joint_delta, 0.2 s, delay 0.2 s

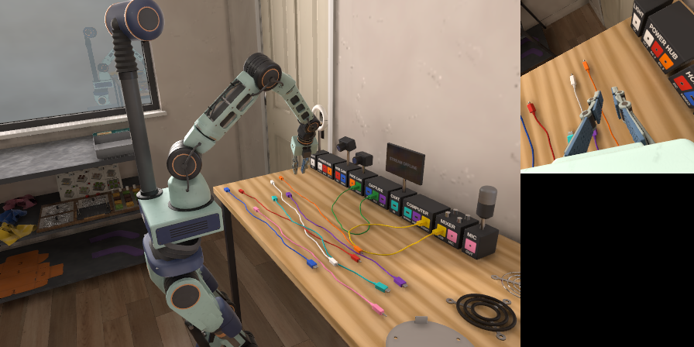R joints 17 42 35 101 11 31 -77, 562 210 89, 12 49 -86, 97 -24 0, 23. Torso joints 388. Base. Camera -215 -1141 685, 37 85 -36, 90 -42 -6

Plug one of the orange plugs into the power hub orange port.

R397566504417453540492500
